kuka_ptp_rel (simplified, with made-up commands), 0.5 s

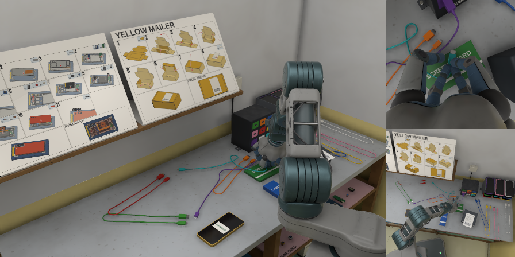R joints -4 66 33 116 -6 4 125, 471 -391 34, 30 -36 -88, -94 3 -33, 22, tips 0 -30 158, 13 0 159, 0 11 161, -11 0 160. Torso joints 578. Base. Camera 37 814 854, 48 -74 -47, -85 -53 -1

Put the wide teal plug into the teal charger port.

PTP_REL {A1 -0.03, A2 0.09, A3 -0.13, A4 0.13, A5 -0.04, A6 -0.03, A7 -0.04}
GRIP(31.0)
SET_index({index_x 1.0, index_y 0.0, index_z 0.1})
SET_middle({middle_x 0.0, middle_y 20.3, middle_z 4.5})
SET_ring({ring_x -19.0, ring_y 0.0, ring_z 5.1})
